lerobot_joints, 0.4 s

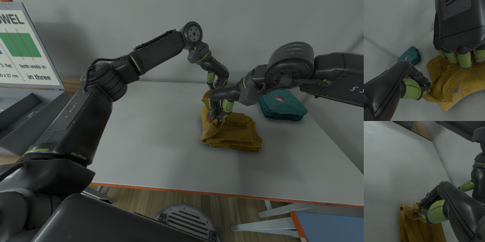R joints 113 36 -95 114 -81 56 -160, 413 -14 166, -1 -1 -100, 50 87 -1, 1, tips 14 35 125, 22 50 126, 3 51 126, -12 48 122, -27 49 109. L joints 95 21 -76 68 111 -73 -35, 549 3 172, 0 -6 -100, -13 99 -6, 0, tips 15 -40 125, 22 -51 126, 4 -50 125, -13 -47 122, -28 -49 109. Torso joints 292. Base. Camera 100 21 460, 65 18 -73, 27 -96 0
{"right_j1.pos": 113.2, "right_j2.pos": 36.1, "right_j3.pos": -95.2, "right_j4.pos": 113.7, "right_j5.pos": -81.4, "right_j6.pos": 55.9, "right_j7.pos": -159.7, "right_grip.pos": 1, "right_thumb_x.pos": 13.8, "right_thumb_y.pos": 35.1, "right_thumb_z.pos": 124.6, "right_index_x.pos": 21.5, "right_index_y.pos": 50.2, "right_index_z.pos": 125.6, "right_middle_x.pos": 2.6, "right_middle_y.pos": 51.5, "right_middle_z.pos": 125.6, "right_ring_x.pos": -12.2, "right_ring_y.pos": 48.0, "right_ring_z.pos": 122.4, "right_little_x.pos": -27.4, "right_little_y.pos": 48.7, "right_little_z.pos": 109.0, "left_j1.pos": 94.8, "left_j2.pos": 21.0, "left_j3.pos": -76.1, "left_j4.pos": 68.2, "left_j5.pos": 111.5, "left_j6.pos": -72.6, "left_j7.pos": -35.0, "left_grip.pos": 0, "left_thumb_x.pos": 15.0, "left_thumb_y.pos": -39.5, "left_thumb_z.pos": 125.0, "left_index_x.pos": 22.2, "left_index_y.pos": -51.1, "left_index_z.pos": 125.9, "left_middle_x.pos": 4.1, "left_middle_y.pos": -50.0, "left_middle_z.pos": 125.0, "left_ring_x.pos": -12.6, "left_ring_y.pos": -46.6, "left_ring_z.pos": 121.8, "left_little_x.pos": -27.6, "left_little_y.pos": -49.2, "left_little_z.pos": 109.2, "t1.pos": 292.1, "forward.pos": 0.0, "left.pos": 0.0, "turn_left.pos": 0.0}

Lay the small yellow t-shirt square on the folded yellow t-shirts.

{"right_j1.pos": 114.3, "right_j2.pos": 43.2, "right_j3.pos": -97.4, "right_j4.pos": 117.0, "right_j5.pos": -82.4, "right_j6.pos": 55.9, "right_j7.pos": -158.9, "right_grip.pos": 0, "right_thumb_x.pos": 19.6, "right_thumb_y.pos": 71.0, "right_thumb_z.pos": 106.9, "right_index_x.pos": 18.6, "right_index_y.pos": 30.1, "right_index_z.pos": 115.6, "right_middle_x.pos": 4.9, "right_middle_y.pos": 41.9, "right_middle_z.pos": 120.3, "right_ring_x.pos": -12.5, "right_ring_y.pos": 48.1, "right_ring_z.pos": 121.6, "right_little_x.pos": -27.4, "right_little_y.pos": 48.6, "right_little_z.pos": 109.0, "left_j1.pos": 94.1, "left_j2.pos": 15.2, "left_j3.pos": -76.0, "left_j4.pos": 64.2, "left_j5.pos": 110.0, "left_j6.pos": -70.2, "left_j7.pos": -34.2, "left_grip.pos": 0, "left_thumb_x.pos": 19.9, "left_thumb_y.pos": -75.8, "left_thumb_z.pos": 105.8, "left_index_x.pos": 18.4, "left_index_y.pos": -29.7, "left_index_z.pos": 115.7, "left_middle_x.pos": 4.8, "left_middle_y.pos": -41.2, "left_middle_z.pos": 120.1, "left_ring_x.pos": -12.6, "left_ring_y.pos": -47.3, "left_ring_z.pos": 121.8, "left_little_x.pos": -27.7, "left_little_y.pos": -49.4, "left_little_z.pos": 109.2, "t1.pos": 291.1, "forward.pos": 0.0, "left.pos": 0.0, "turn_left.pos": 0.0}
